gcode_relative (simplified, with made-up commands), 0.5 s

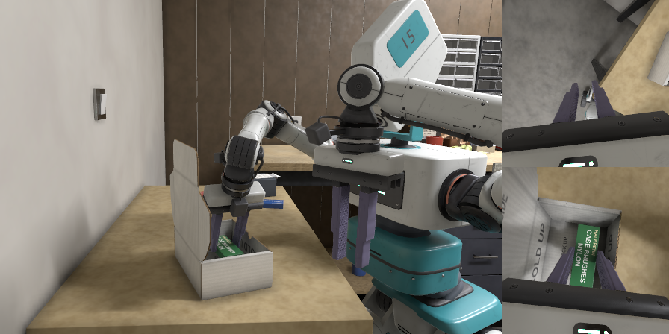R 497 -93 54, 0 -41 -91, -100 -1 0, 47. L 420 280 162, 0 0 -100, 34 -94 0, 30. Base. Camera 796 754 404, -39 -90 -18, -92 39 2

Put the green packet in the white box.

T1 G91 G1 X1.3 Y-0.6 Z-27.4 A-0.2 B0.1 C0.0 S60.6
